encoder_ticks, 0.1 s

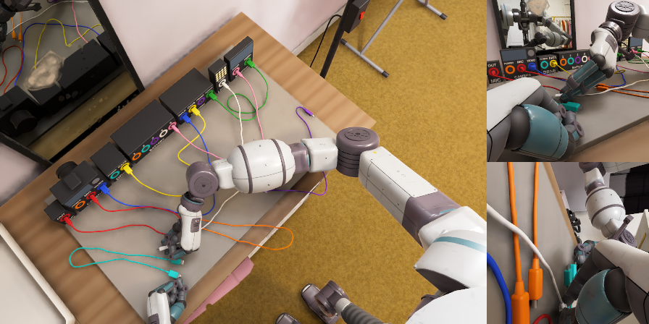R joints 68 25 -65 96 101 -58 -123, 592 182 29, 32 70 -64, -90 44 3, 0, tips 21 44 154, 24 73 157, 9 54 93. L joints 2 14 18 126 64 -64 -14, 484 238 -6, 14 -55 -82, -94 18 -29, 0, tips 46 -81 125, 29 -56 79, 8 -50 80. Torso joints 481. Base. Camera 374 84 1095, 22 -22 -95, -70 -71 0
2824,2327,1305,3137,3197,1386,644,0,21,44,154,24,73,157,9,54,93,2068,2210,2258,3480,2779,1316,1886,0,46,-81,125,29,-56,79,8,-50,80,481,0,0,2048

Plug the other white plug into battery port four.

2830,2326,1305,3140,3194,1384,653,0,23,64,146,28,50,147,9,53,89,2068,2207,2257,3464,2791,1321,1875,0,44,-79,126,29,-56,79,7,-50,82,480,0,0,2048
